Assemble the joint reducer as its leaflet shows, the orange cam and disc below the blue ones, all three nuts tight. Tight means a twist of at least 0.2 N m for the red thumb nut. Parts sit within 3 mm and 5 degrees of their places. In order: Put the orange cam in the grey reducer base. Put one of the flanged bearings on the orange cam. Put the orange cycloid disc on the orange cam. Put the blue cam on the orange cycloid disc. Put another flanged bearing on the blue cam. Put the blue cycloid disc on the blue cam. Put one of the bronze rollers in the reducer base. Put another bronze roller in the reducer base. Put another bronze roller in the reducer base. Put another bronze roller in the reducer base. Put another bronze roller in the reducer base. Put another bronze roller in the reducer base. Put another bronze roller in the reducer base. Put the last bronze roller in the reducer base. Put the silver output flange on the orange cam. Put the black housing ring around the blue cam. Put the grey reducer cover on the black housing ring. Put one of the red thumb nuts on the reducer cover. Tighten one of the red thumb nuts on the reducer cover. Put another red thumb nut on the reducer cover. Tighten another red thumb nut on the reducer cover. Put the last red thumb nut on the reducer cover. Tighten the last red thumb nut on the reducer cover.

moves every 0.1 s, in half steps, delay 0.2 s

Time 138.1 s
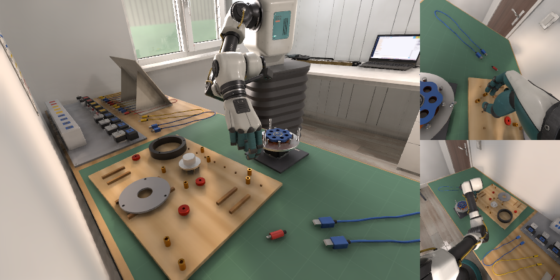C529 R521579373500600500528500404023t515528625i523566625m506566625r490540566l478539559e506559469

R501502503500460500500
R501502503500458500500
R501502503500458500500
R501500503500460500500
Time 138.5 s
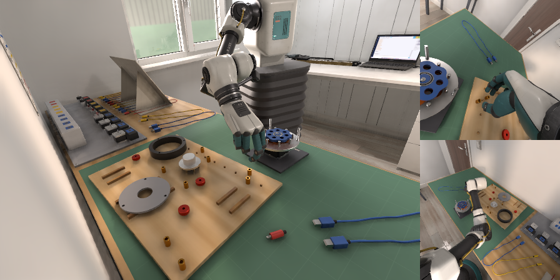C529 R521580373500600500558500418023t515528625i523566625m506566625r490540566l478539559e503556467

R501500503500460500500
R501502503500458500500
R502504501500462500500
R504518501500474500500
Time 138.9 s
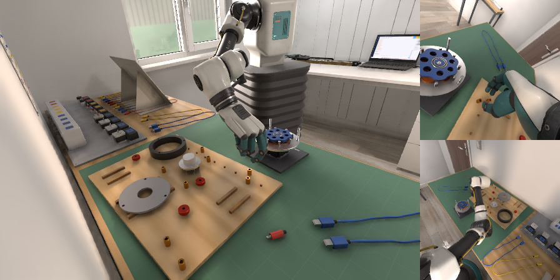C529 R521581373500600500579500438023t515528625i523566625m506566625r490540566l478539559e504551463

R503532503500486500500
R500538504
R499532504
R501526503
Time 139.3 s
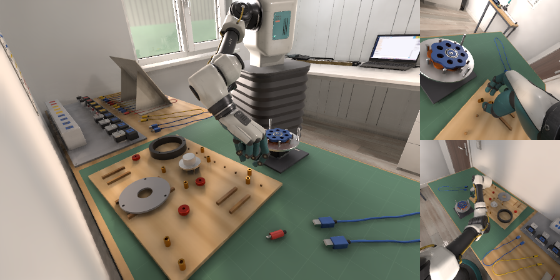C529 R521586372500600500586500449023t515528625i523566625m506566625r490540566l478539559e506550460

R501520503
R501510503
hold
hold
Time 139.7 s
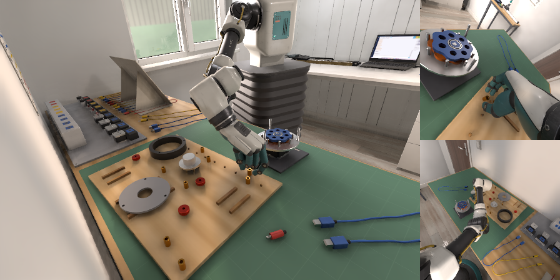C529 R521592372500600500586500449023t515528625i523566625m506566625r490540566l478539559e507551461

hold
Rt500506499i500496500m500496500
Rt500506499
Rt500505500i500496500m500496500
Rt500503500i500496500m500496500
